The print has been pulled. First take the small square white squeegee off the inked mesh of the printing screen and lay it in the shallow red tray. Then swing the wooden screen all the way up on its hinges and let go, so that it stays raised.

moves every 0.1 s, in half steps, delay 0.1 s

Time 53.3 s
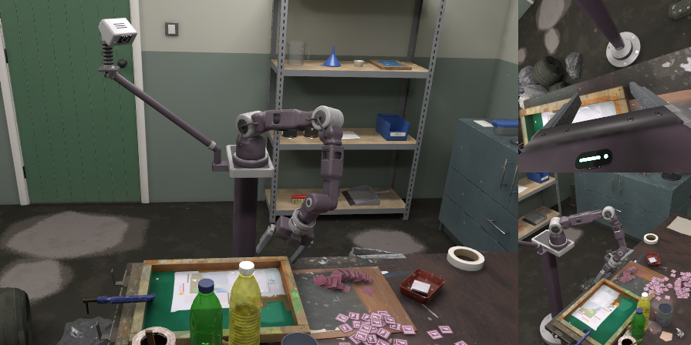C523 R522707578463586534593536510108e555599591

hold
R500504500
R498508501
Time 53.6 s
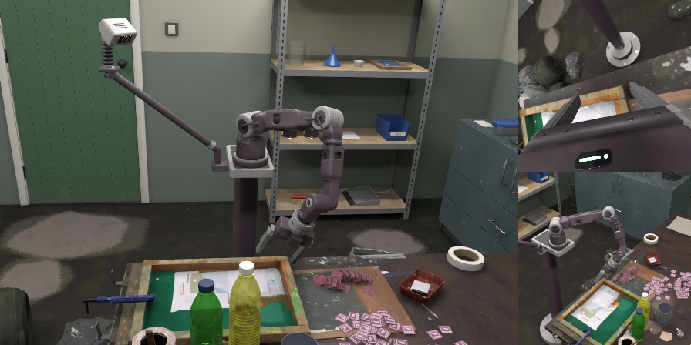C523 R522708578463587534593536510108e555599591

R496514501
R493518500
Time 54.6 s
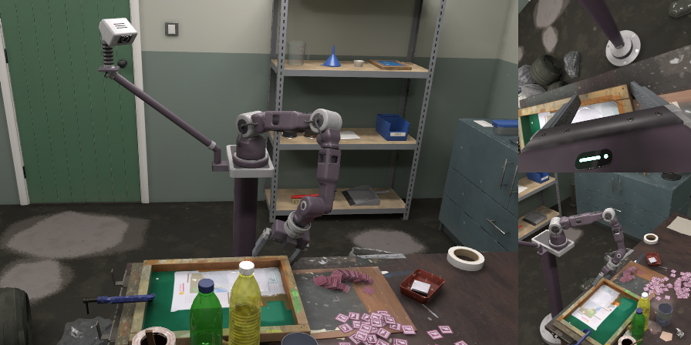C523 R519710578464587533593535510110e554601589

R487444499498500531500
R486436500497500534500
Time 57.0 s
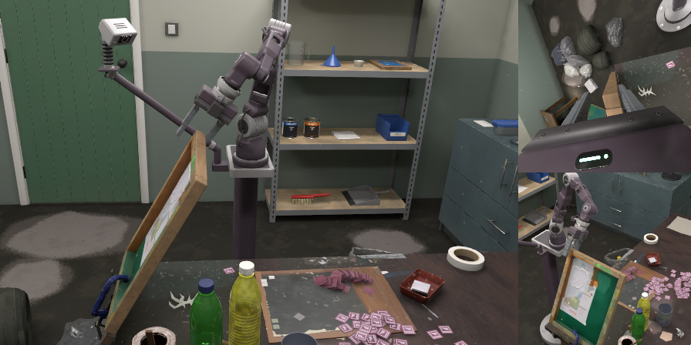C523 R452611570443582501582556509061e515543626

R386470485491494501500
R386474485491494501500
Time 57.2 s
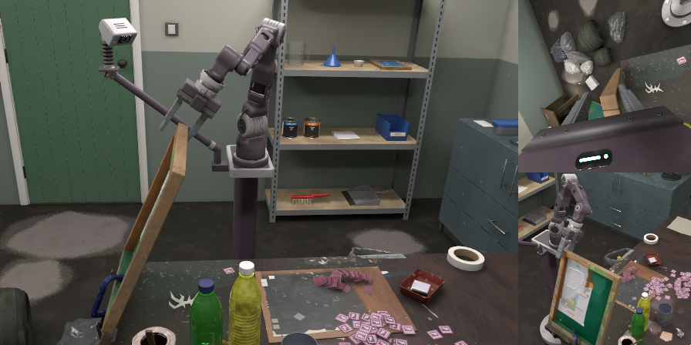C523 R443608569444583498582556509061e513543625

R385480483491494501500
R385484483490494503500
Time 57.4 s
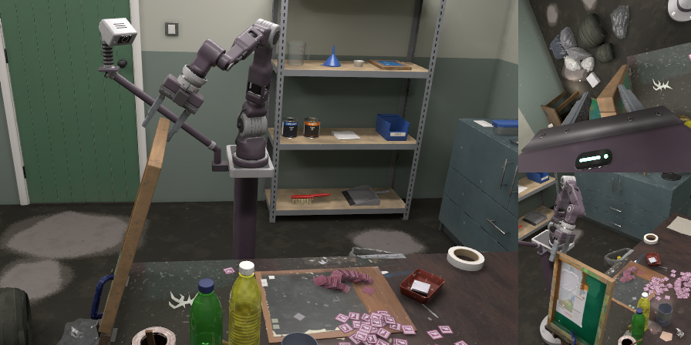C523 R432606568444583495582556509061e509544622

R388488484492494503500
R395490486491496501500
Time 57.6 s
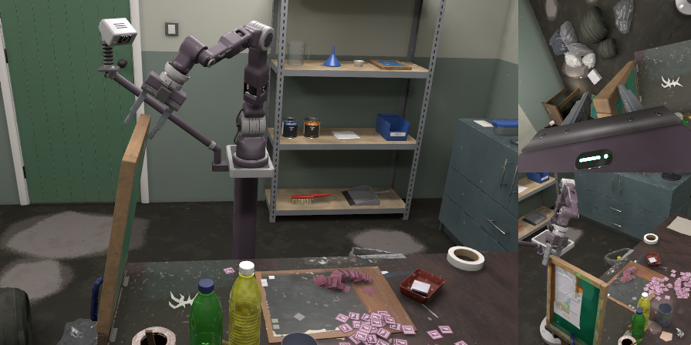C523 R420604566444582491582557509061e503545618

R408490487493496500500
R419490489494496502500
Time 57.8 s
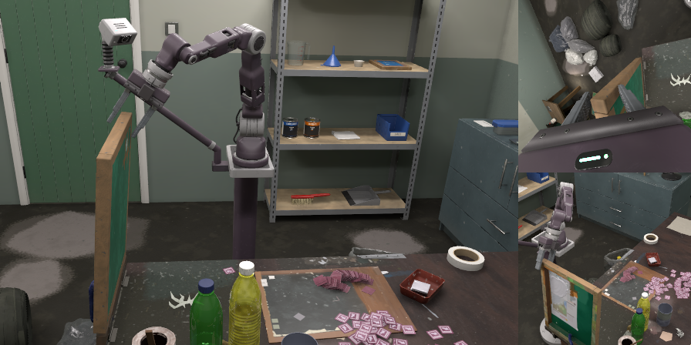C523 R410603565444582489582557508061e497547613

R430490488496496501500
R441494490
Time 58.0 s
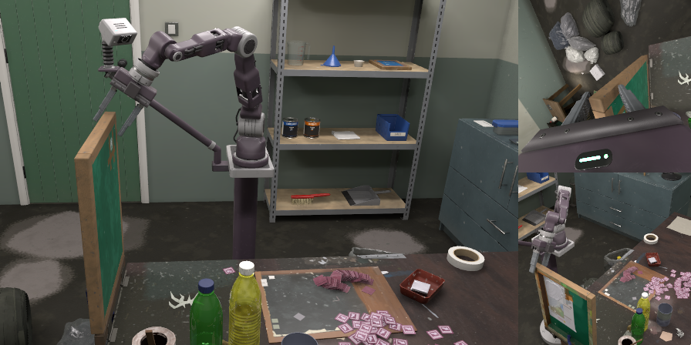C523 R402602564444582487582557509061e491549611

R450496491
R458498493
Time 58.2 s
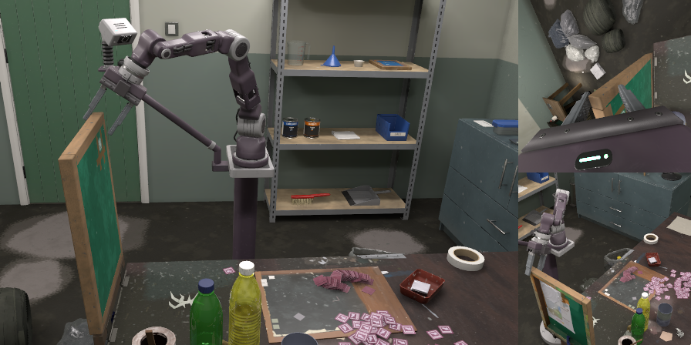C523 R395602563445582486582557509061e483552608

R470500496
R482500498
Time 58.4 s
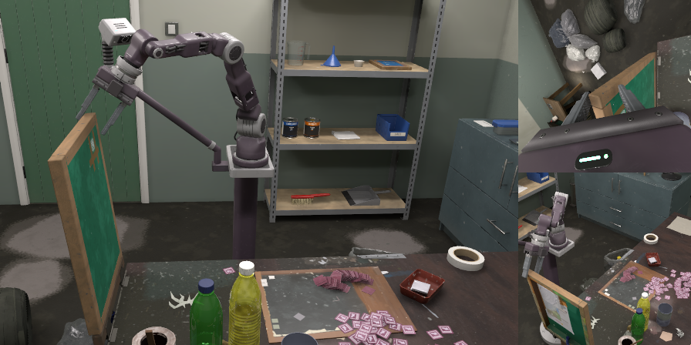C523 R392601563445582486582557509061e482553607

R493500497498500501500
R499500498
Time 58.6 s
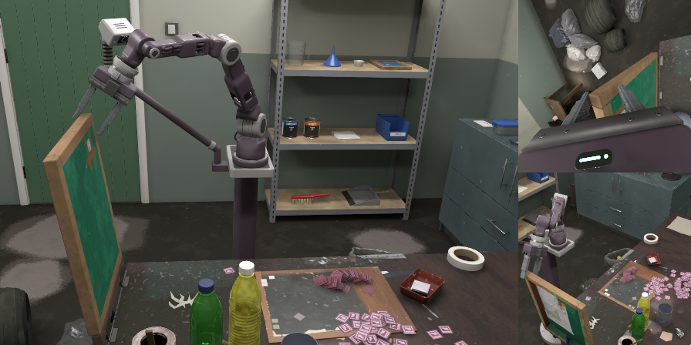C523 R390602563445582486582557509061e480554606

hold
hold
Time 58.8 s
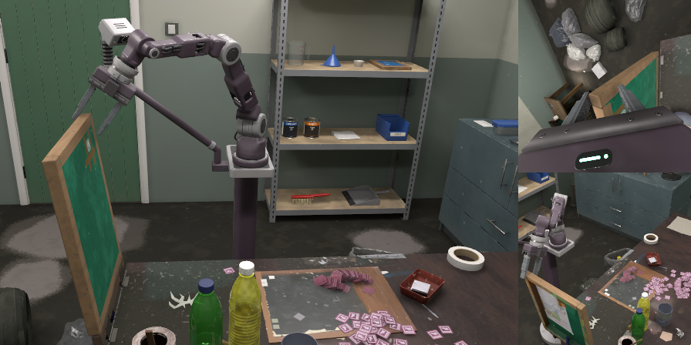C523 R390601563444582485582557508061e480554606

R504496499500500500503
R507492500500500500515
R513482501
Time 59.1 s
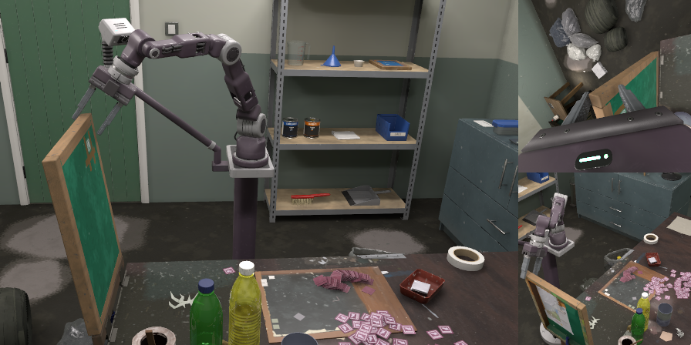C523 R391601563444582485582557508061e480554606

R520474503500500500531
R531460505
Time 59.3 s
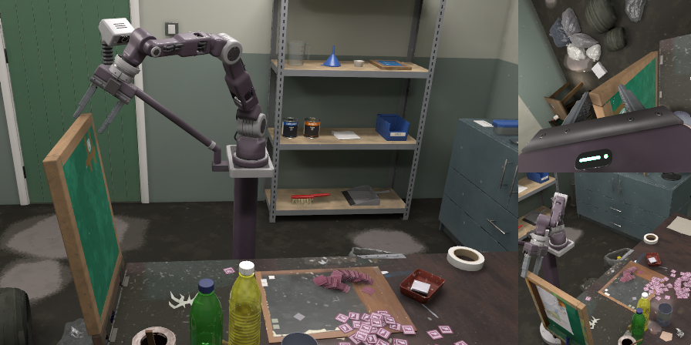C523 R392599563444582485582557508080e481553607

R542448507500500500513
R563444512
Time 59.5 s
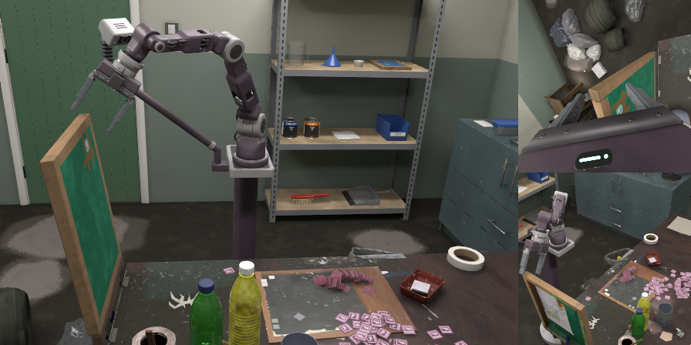C523 R396595563444582485582557509102e484551609

R579448518500500500505
R589454522
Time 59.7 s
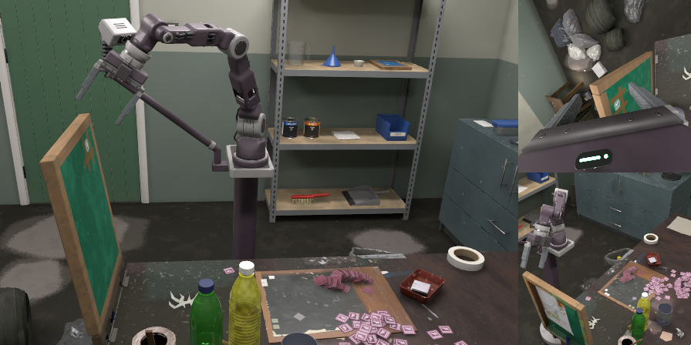C523 R403589565444582485582557508109e489548614

R592462526
R572472522
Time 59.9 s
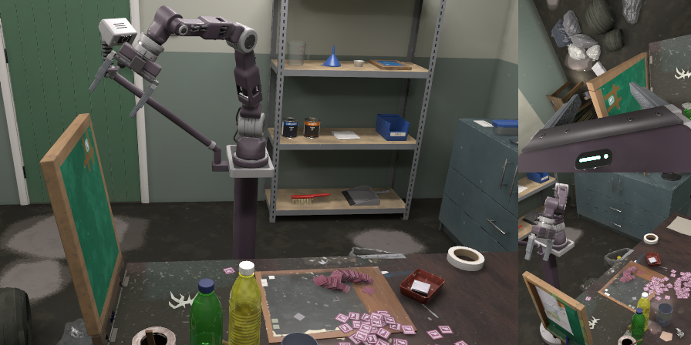C523 R409585566444581485581558508109e492546617

R549482514
R525492507
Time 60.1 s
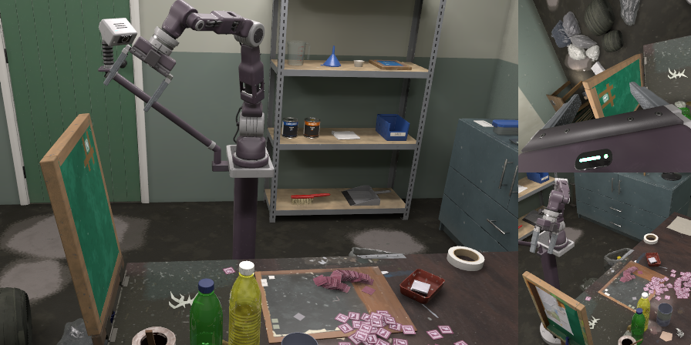C523 R419581569444581484581558508109e498542625

hold
hold
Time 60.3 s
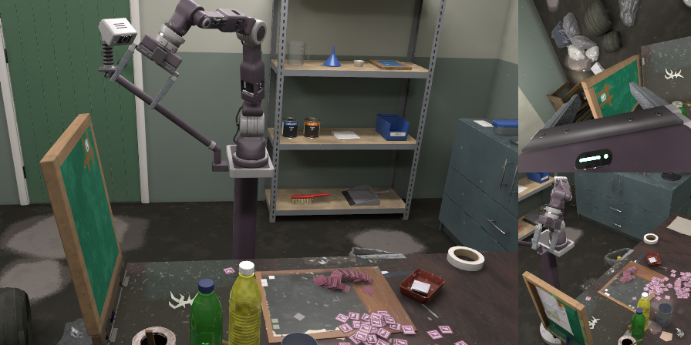C523 R421581570444581485581558508109e498542626

hold
hold
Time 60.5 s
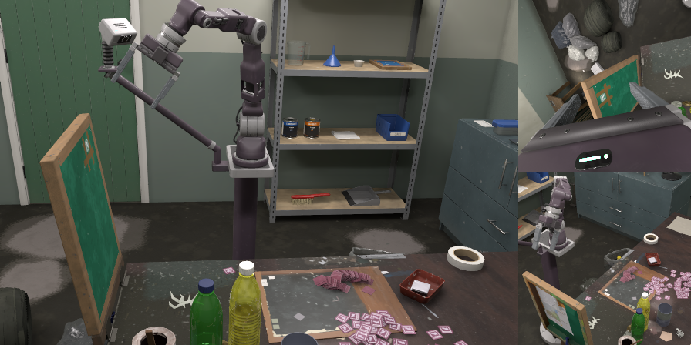C523 R421581570444582485581557508109e498542625

hold
hold
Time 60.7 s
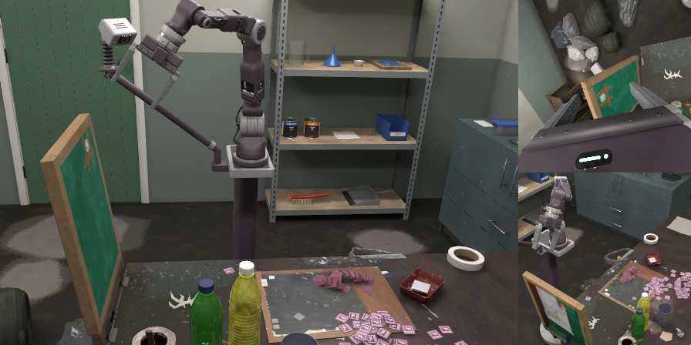C523 R421581570444582485581557508109e498542625

hold
hold
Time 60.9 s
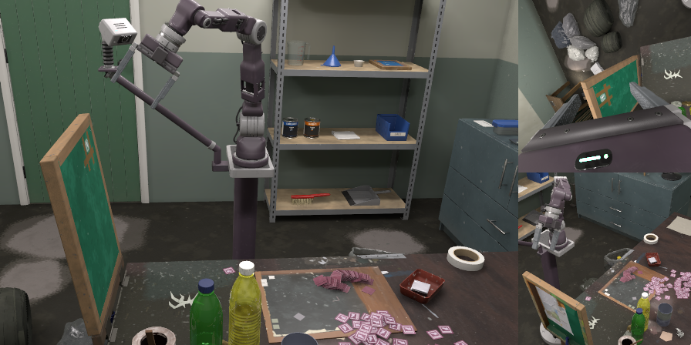C523 R421581570444582485582557508109e498542625

hold
hold
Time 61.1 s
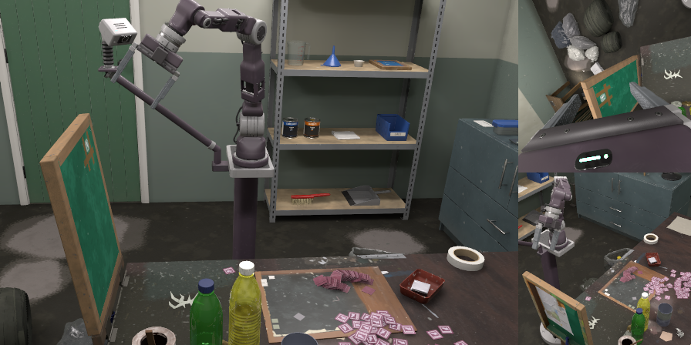C523 R421581570444582485582557508109e498542625

done
